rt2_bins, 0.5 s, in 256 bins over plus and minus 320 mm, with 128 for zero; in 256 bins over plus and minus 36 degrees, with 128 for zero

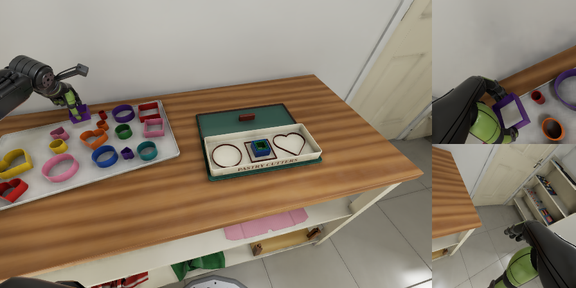R 329 -482 271, 1 0 -100, 87 -49 1, 96, tips 15 -12 123, 21 106 124, 4 106 125, -13 107 122, -28 104 102. L 556 583 73, 0 0 -100, -78 -62 0, 52, tips 15 -12 124, 24 -79 125, 6 -80 125, -9 -40 60, -21 -39 54. Base. Head 10 48. Camera 98 14 515, 66 11 -75, 17 -98 0

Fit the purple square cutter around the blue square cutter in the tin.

0 128 128 128 128 128 128 0 128 128 128 128 128 128 128 128 128 128 128 128 128 128 128 127 102 137 128 127 90 154 128 128 128 128 128 128 128 128 128 128 128 127 128 127 127 128 128 128 128 128
